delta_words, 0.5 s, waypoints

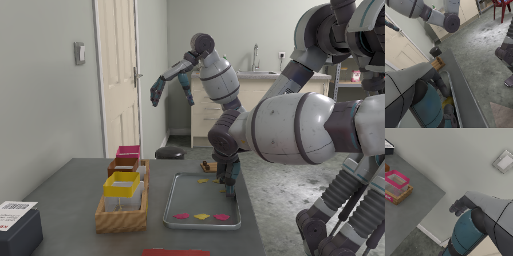R -75 208 1194, 0 100 0, -99 0 -10, 119, tips 21 -14 152, 30 130 154, 6 130 155. L 105 415 831, 0 100 2, 5 2 -100, 9, tips 24 -36 133, 26 -76 135, 9 -54 93. Base. Camera 418, 0 26 97, 100 0 0

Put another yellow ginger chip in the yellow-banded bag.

R right 0 L up 16 ccw 1 close 4t500498499i500503499m500500494 B500500500
